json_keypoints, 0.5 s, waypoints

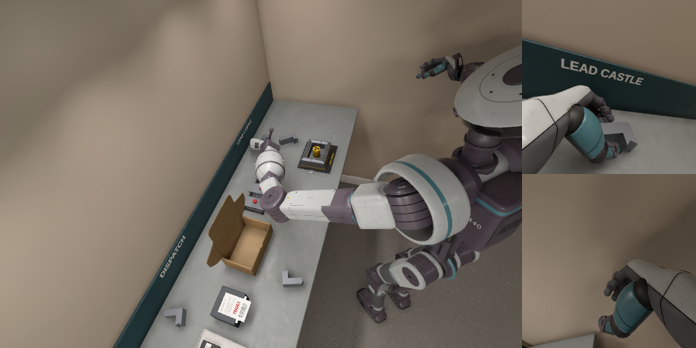R 613 -438 368, 72 44 -54, 53 -85 0, 42, tips 22 27 153, 34 90 154, 9 89 154. L 935 342 32, 57 -48 -67, -60 -80 7, 44, tips 21 -26 153, 33 -90 154, 9 -91 155. Base. Camera -244 632 1204, 63 -12 -77, -38 -91 -17
{"right": {"points": [526.7, -490.8, 432.5, 596.4, -411.1, 367.9, 629.2, -464.2, 368.0], "thumb": [21.8, 26.5, 153.0], "index": [33.6, 89.5, 154.4], "middle": [9.5, 89.3, 154.2]}, "left": {"points": [866.7, 399.8, 112.9, 915.5, 316.5, 34.6, 953.8, 368.1, 30.2], "thumb": [21.4, -25.6, 153.4], "index": [33.4, -90.1, 154.5], "middle": [9.0, -90.6, 154.9]}, "base": [0.0, 0.0, 0.000]}

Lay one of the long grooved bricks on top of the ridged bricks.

{"right": {"points": [526.4, -490.7, 432.5, 596.1, -411.0, 367.9, 628.9, -464.0, 368.0], "thumb": [21.4, 26.1, 153.0], "index": [33.6, 89.4, 154.4], "middle": [9.3, 89.8, 153.8]}, "left": {"points": [865.9, 400.1, 112.9, 919.4, 323.2, 33.9, 948.5, 362.6, 30.6], "thumb": [21.5, -34.2, 153.4], "index": [33.4, -82.6, 154.5], "middle": [9.0, -80.9, 154.9]}, "base": [0.0, 0.1, 0.000]}
